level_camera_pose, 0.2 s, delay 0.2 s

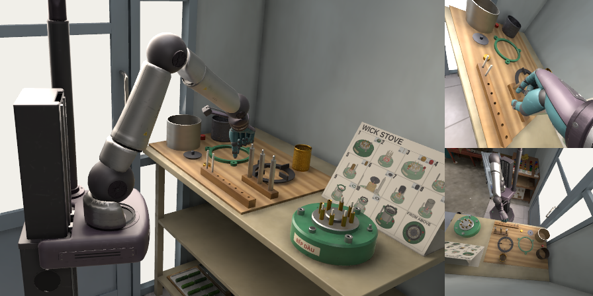R 86 615 1517, 1 100 5, 25 -5 97, 9, tips 15 30 124, 15 64 125, 6 44 74, -10 40 66, -22 39 59. Base. Camera 776, 2 37 93, 100 -6 0
R522654629501600505525495597009t500500500i500500500m500500500r500500500l500500500 B500500500

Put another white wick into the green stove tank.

R504658650501600505512495599009i500501500l500500499
